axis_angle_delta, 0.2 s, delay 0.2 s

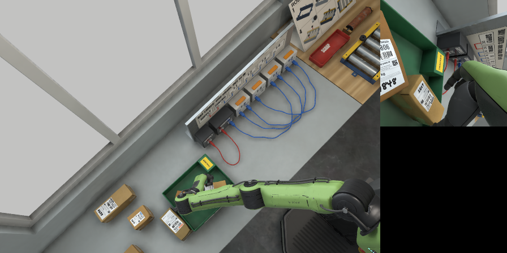R 318 -574 113, -42 43 -80, -62 -78 -9, 49, tips 15 3 124, 15 91 125, 7 43 74, -10 40 66. Base. Camera 395 -305 1621, -13 -34 -93, -72 68 -15

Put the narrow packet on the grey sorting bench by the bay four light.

position: -0.1 0.2 -2.7; rotation: -0.86 -0.25 0.44 8.6; gripper: 4.9; thumb: 0.0 0.1 0.0; index: 0.0 0.0 0.0; middle: 0.0 0.0 0.0; ring: 0.0 0.0 -0.1
base: 0.0 0.0 0.0
